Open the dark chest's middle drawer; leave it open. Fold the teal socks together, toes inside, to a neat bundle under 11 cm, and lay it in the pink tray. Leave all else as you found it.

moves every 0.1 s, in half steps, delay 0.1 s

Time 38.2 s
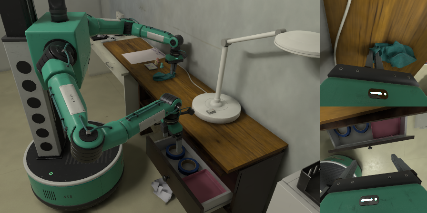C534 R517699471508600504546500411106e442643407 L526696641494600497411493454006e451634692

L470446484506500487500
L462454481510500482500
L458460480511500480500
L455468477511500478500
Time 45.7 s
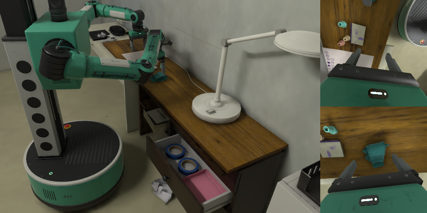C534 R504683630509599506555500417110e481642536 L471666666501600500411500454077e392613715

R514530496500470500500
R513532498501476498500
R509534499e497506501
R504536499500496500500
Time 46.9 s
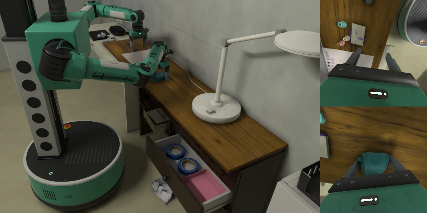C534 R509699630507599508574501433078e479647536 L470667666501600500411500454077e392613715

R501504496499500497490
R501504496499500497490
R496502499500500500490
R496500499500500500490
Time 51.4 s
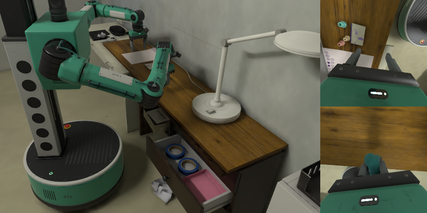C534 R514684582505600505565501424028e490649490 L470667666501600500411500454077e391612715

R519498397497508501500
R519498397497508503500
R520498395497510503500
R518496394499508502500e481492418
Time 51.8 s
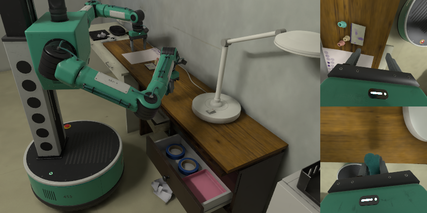C534 R518684559504600503560500420028e488650471 L470667666501600500411500454077e391612715

R517498396499508502500e478488419
R519498397497508501500
R519498397497508503500
R517498396499508504500
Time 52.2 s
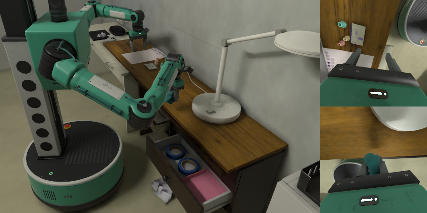C534 R522683536503600502555500417028e483648452 L470667666501600500411500454077e391613715

R517498396499508502500
R520498395497508501500
R518498399497508501500
R515498416497508501500
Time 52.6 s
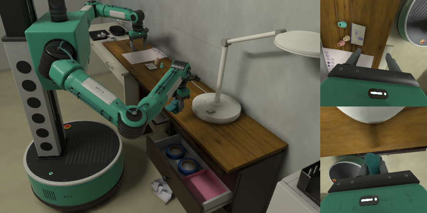C534 R527683513501600501550500413028e475646437 L470667666501600500411500454077e391613715

R510498438499506502500
R504498468
R501498490
R500500500498500499500
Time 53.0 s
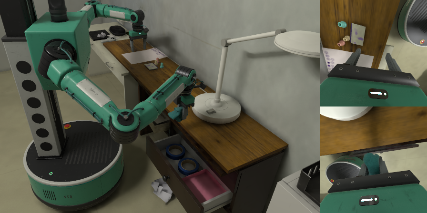C534 R529683500500600501546501411028e470644430 L470667666501600500411500454077e391613715

hold
R498498499
R497498495501500498500
R495508475504500495500
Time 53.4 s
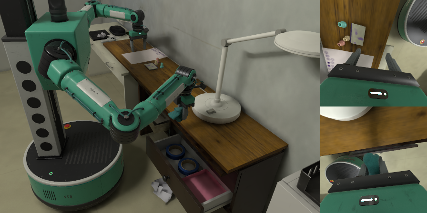C534 R529683500500600500546500411028e470644430 L470667666500600500411500454077e391613715

R491518451505500491500
R488526427507500485500e436494433
R487534412511500480500
R491544406511500478500
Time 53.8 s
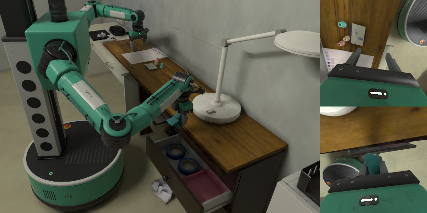C534 R528687490507600503546500411028e462644421 L471667666500600500411500454077e391613715

R498552411511500478500
R511562422511502478500
R524572434511502478500
R533580450511500480500
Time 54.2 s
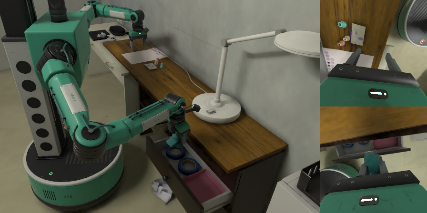C534 R528699471523597511546500411028e443643407 L470666666501600500411501454077e391613715

R543584459511500480500
R549588468509500480500
R550586476509500480500e506536519
R550582489508500484500
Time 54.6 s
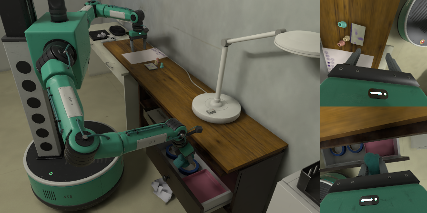C534 R537717461536591519546500411028e438648407 L470667666501600500411500454077e391613715

R549576499506502489500
R547572509505502491500
R546570513502500492500
R535570514
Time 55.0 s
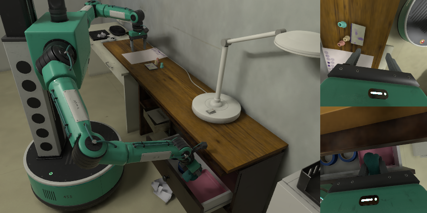C534 R548735460544586523546500411028e442657414 L471667666500600500411500454077e391613715

R523570512499500504500
R514570509496500507500
R506568506495502509500
R501560503494502511500
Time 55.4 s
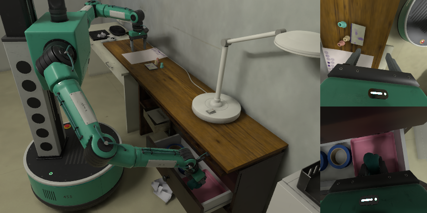C534 R554751462543587523547500412028e449666424 L471667666501600500411500454077e391613715

R498550499494500511500
R494540498495500509500
R490534497496500507500
R490530497496500507500e517504520
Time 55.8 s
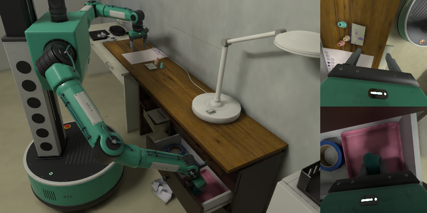C534 R554763462536591519546500411028e453671432 L471667666500600500411500454077e391613715

R491526495496500507500
R494514498
hold
hold
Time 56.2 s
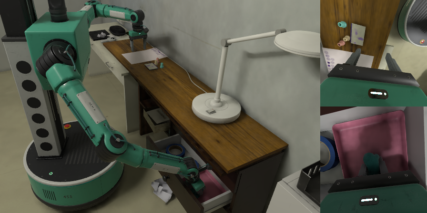C534 R553769461532593517546500411028e455672435 L471667666500600500411500454077e391613715

hold
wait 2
R502498501
hold
R502498501
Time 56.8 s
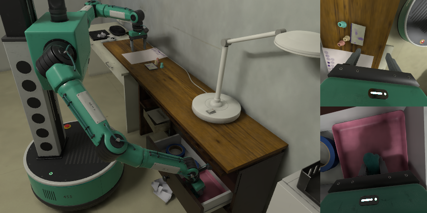C534 R553768461532593517546500411028e456672435 L470667666500600500411500454077e391613715

hold
hold
hold
R498498499500500500540
R498498499500500500540
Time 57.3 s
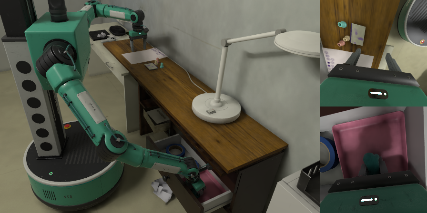C534 R553768461532593517546500411028e456672436 L470667666500600500411500454077e391613715

R500498500500500500540
R500498500500500500540
hold
hold
